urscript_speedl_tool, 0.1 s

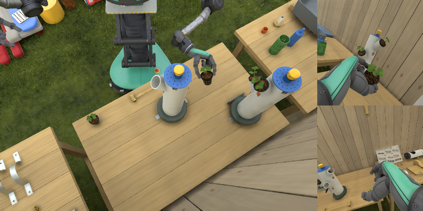R -523 620 477, 78 62 -9, 3 -19 -98, 42, tips 15 8 125, 15 85 125, 6 44 74, -10 40 66, -22 39 60. L 222 858 449, 19 36 -91, -96 27 -9, 33, tips 15 -14 124, 15 -79 125, 6 -46 63, -10 -43 56, -22 -42 51. Base. Camera 1138, 0 95 32, 100 0 0

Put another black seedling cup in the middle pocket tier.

speedl(in_tool([0.000, 0.000, 0.000, 0.00, 0.00, 0.00]), a=5) # right
rq_move(145) # right
set_thumb([0.000, 0.000, 0.000]) # right
set_index([0.000, 0.000, 0.000]) # right
set_middle([0.000, 0.000, 0.000]) # right
set_ring([0.000, 0.000, 0.000]) # right
set_little([0.000, 0.000, 0.000]) # right
speedl(in_tool([0.096, 0.146, -0.163, 0.14, 0.32, 0.22]), a=5) # left
rq_move(207) # left
set_thumb([0.000, 0.000, 0.000]) # left
set_index([0.000, 0.000, 0.000]) # left
set_middle([0.000, 0.000, 0.000]) # left
set_ring([0.000, 0.000, 0.000]) # left
set_little([0.000, 0.000, 0.000]) # left
set_base([0.000, 0.000, 0.00])
